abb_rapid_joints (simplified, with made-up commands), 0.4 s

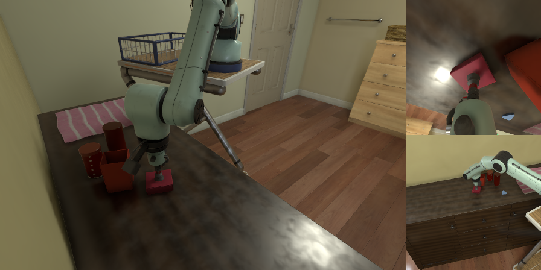R joints 64 68 -8 67 10 45 -15, 447 -716 22, 0 0 -100, -86 -50 0, 40. Camera 764 -991 385, -48 72 -50, 83 56 0
MoveAbsJ [64.2,68.0,-7.9,67.4,10.2,45.2,-14.5], v10, fine, tool0;
g_MoveTo 40.0;

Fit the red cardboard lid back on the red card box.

MoveAbsJ [64.2,68.1,-7.9,67.4,10.2,45.1,-14.6], v10, fine, tool0;
g_MoveTo 0.0;
